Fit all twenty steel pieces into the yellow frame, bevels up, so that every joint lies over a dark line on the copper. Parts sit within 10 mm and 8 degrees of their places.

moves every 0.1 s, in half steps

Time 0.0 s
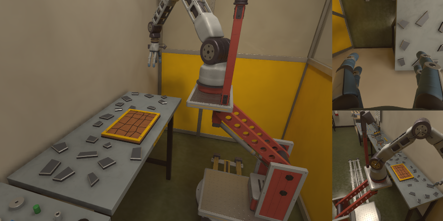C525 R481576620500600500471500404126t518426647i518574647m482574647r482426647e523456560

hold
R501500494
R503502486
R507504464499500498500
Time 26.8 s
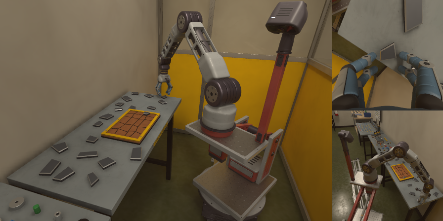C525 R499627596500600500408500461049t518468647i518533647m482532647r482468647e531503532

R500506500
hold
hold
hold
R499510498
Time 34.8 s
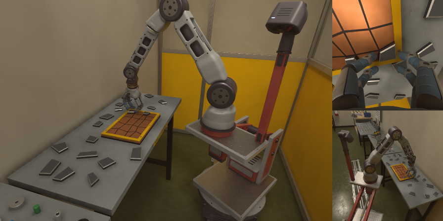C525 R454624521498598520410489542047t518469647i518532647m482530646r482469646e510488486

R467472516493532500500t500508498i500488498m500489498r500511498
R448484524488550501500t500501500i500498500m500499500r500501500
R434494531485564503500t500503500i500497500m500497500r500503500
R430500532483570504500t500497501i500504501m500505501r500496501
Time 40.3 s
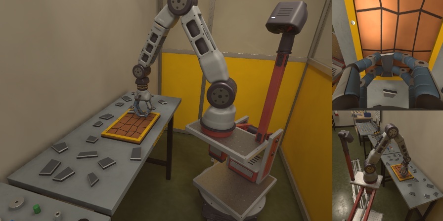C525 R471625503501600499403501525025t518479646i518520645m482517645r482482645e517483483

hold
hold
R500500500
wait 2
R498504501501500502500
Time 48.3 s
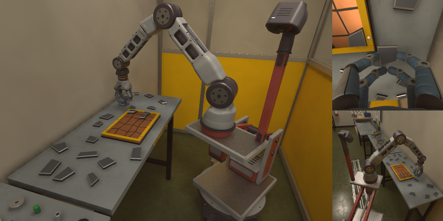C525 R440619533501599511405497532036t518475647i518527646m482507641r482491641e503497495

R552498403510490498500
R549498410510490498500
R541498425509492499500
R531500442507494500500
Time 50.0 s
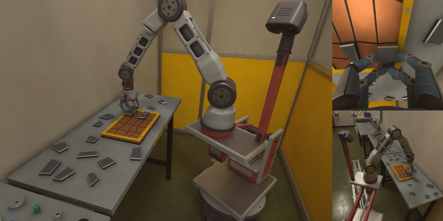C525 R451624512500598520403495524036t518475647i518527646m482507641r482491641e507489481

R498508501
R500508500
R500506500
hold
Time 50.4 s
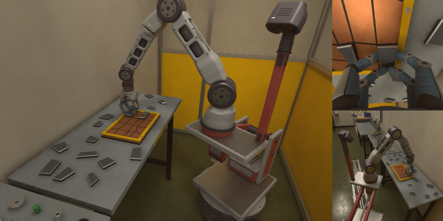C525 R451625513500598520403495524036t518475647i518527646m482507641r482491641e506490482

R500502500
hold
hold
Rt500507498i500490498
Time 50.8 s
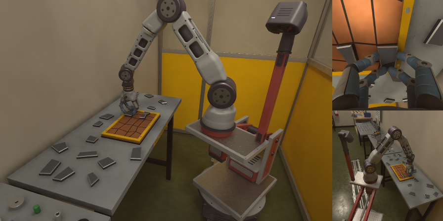C525 R451625513500598520403495524036t518475647i518527646m482507641r482491641e506490482

Rt500501500i500500501
Rt500499500i500501500m500501500r500499500
hold
Rt500500499i500502500m500502500r500498500
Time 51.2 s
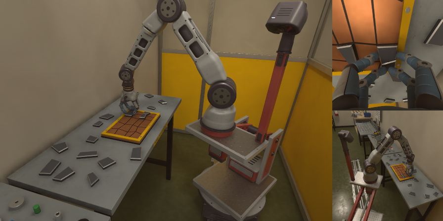C525 R451625513500598520403495524038t518473647i518527646m482508641r482491641e506490482

Rm500502500r500498500
Rt500495500i500507501m500506501r500494501
Rt500495500i500509500m500514503r500486503
Ri500511500m500517504r500484504
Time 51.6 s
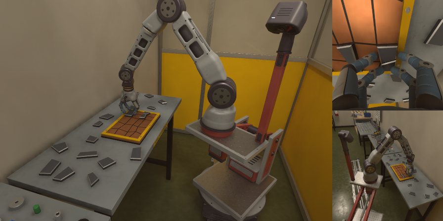C525 R451625513500598520403495524047t518469647i518532646m482517643r482482643e506490482

Rt500499500i500509501m500515504r500487504
Rt500501500i500506501m500510503r500492503
Ri500504501r500495501
hold
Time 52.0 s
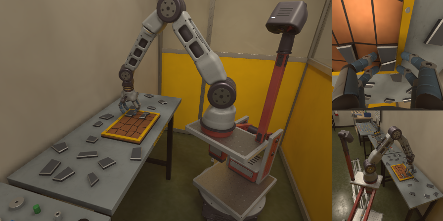C525 R451625513500598520403495524052t518469647i518538647m482529647r482471646e506490482

Ri500502500
Ri500501500m500501500r500499500
Ri500496500
Ri500494500
R500496500t500496500i500499500m500505500r500496500
R501488502i500499500
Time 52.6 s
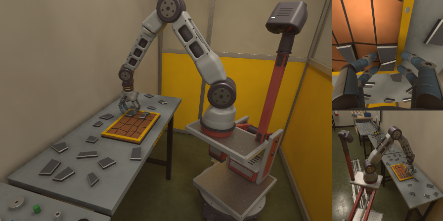C525 R451625513500598520403495524054t518468647i518538647m482532647r482468646e506490482

R499476498t500499500i500496499m500501500r500499500
R491468494i500496500
R473470482496500501500t500502500i500496500
R450482467493504500500i500497500
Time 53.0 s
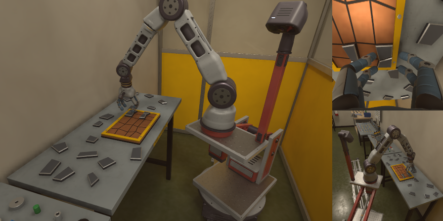C525 R447619510500598518403495525050t518468647i518534647m482532647r482468646e508488480

R431494453490506500500
R418500445487506499500
R414500443486506500500i500499500
R413500441487508502500
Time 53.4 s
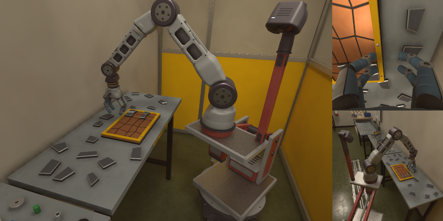C525 R431619499501600510404498530048t518468647i518532646m482532647r482468646e500493478

R414504443487508502500
R417516443487506502500
R427524451490506502500
R443526459491504501500
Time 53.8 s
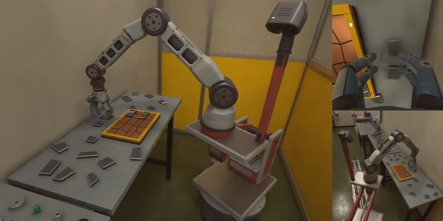C525 R416622489501600503406500534048t518468647i518532646m482532647r482468646e490502475

R460522474494504502500
R478520486
R491516494
R497514499498500501500
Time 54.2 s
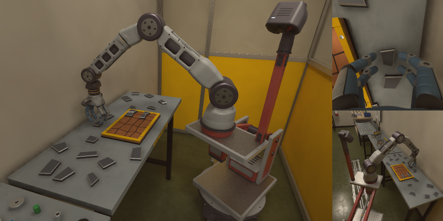C525 R411626485500600500407500536048t518468647i518532646m482532647r482468646e486507474

R500510500
hold
R500504500
hold
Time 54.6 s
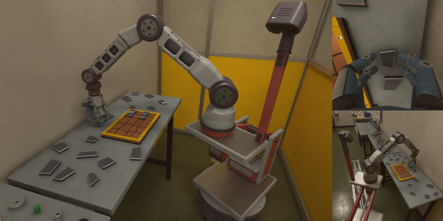C525 R411627485500600499407500536048t518468647i518532646m482532647r482468646e485508474

hold
hold
R500510500
R500522500502498499500
R500528500
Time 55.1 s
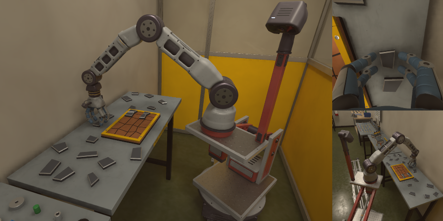C525 R411629485500600500406500535048t518468647i518532646m482532647r482468646e484509474

R500522500500500500500
R500512500
Rt500502500i500499500m500498500r500501500
Rt500505500i500495500m500495500r500505500
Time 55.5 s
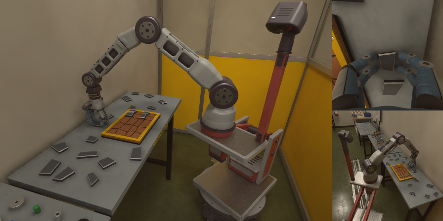C525 R410631485500600500406500535047t518469647i518531646m482532646r482468646e483510474

Rt500508500i500492500m500491500r500508500
Rt500511500i500489500m500488500r500511500
Rt500510500i500489500m500489500r500511500
Rt500502500i500498500m500499500r500501500
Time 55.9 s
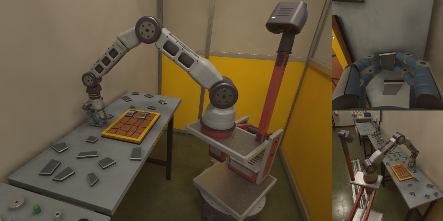C525 R410631485500600499406500535034t518475648i518525647m482522647r482477646e483510474

R500510500t500506497i500491497m500496497r500504498
Rt500510496i500485495m500489496r500510496
Rt500512496i500484495m500488496r500512496
Rt500511497r500510497
Rm500490497
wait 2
R500494500
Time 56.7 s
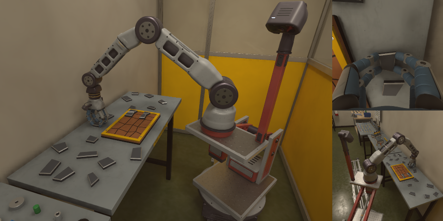C525 R410631485500600499406500535033t518475646i518524646m482521645r482478645e483510474

R503480501
R508462502502494499500
R519452506502488499500
R545450515501472497500
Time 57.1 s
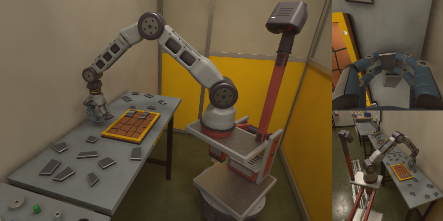C525 R413624486501600500404501529033t518475646i518524646m482521645r482478645e486506474

R573456525502456496500
R595470532503442493500
R603486533504436492500
R606496534505434494500
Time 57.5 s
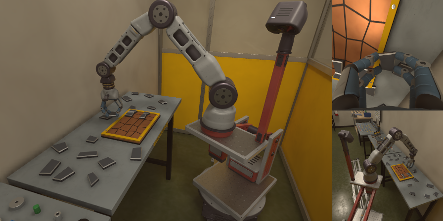C525 R430619492503600502400504494033t518475646i518524646m482521645r482478645e498495476

R609498534505434494500
R609498534505434494500
R609500534507434495500
R609498534508432497500
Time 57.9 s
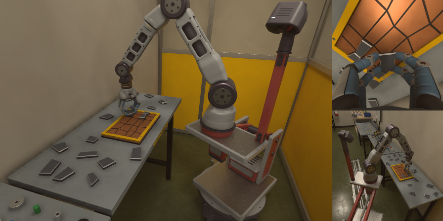C525 R455619499503600509417508445033t518475646i518524646m482521645r482478645e510486477

R609498534508434497500
R605498532506436498500
R599500531506440498500
R583498525506450498500
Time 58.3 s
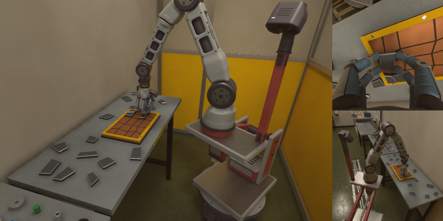C525 R476619506499599514449511415033t518475646i518524646m482521645r482478645e524479478

R561500518504462499500
R537506511502478499500
R519512506502488499500
R507516503
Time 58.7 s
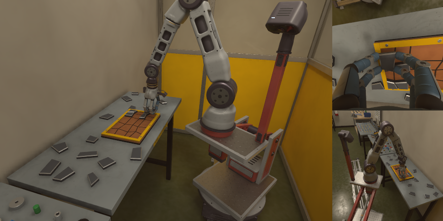C525 R483621508496599515463512408033t518475646i518524646m482521645r482478645e528477479

R503516501
R500514500
R500512500
hold
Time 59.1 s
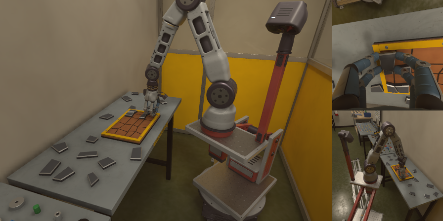C525 R483624508497599515462513408033t518475646i518524646m482521645r482478645e526478481

R500504500
hold
hold
hold
R498502501
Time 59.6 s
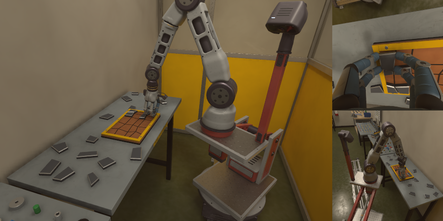C525 R483624508497599515462513408033t518475646i518524646m482521645r482478645e525479481

R498506501
R500508500
R500508500
R500506500
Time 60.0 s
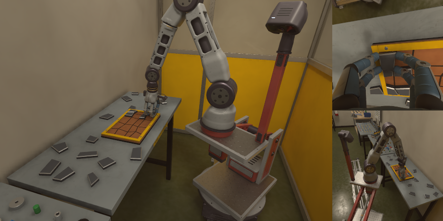C525 R483626508497599515462513408033t518475646i518524646m482521645r482478645e524479481

R500504500
hold
hold
hold
R500502500t500506499i500492498m500495499r500505499
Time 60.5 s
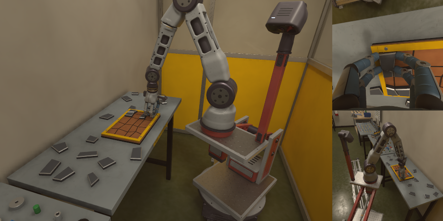C525 R483626508497599515462513408033t518475646i518524646m482521645r482478645e523480482

Rt500499500i500499500m500499500r500501500
Ri500501500m500501500r500499500
hold
Rt500500499i500502501m500501500r500500499
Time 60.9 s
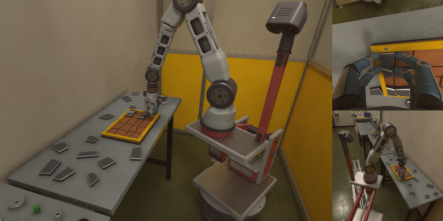C525 R483626508497599515462513408035t518473646i518524646m482523646r482477645e523480482

R500500500t500499500i500503501m500502500r500498500
Rt500498500i500505501m500503500r500497500
hold
Ri500506500
hold
Ri500505501
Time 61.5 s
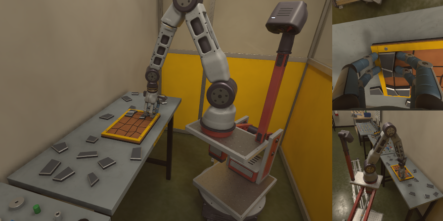C525 R483626508497599515462513408040t518471646i518528646m482525646r482474645e523480482

Ri500504501
Ri500504501
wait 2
R500492500
R498482501t500501500i500502501m500502501r500499501
R498472508497502499500i500498500m500499500r500500501
R497468524496504498500t500505499i500491499m500494499r500506499
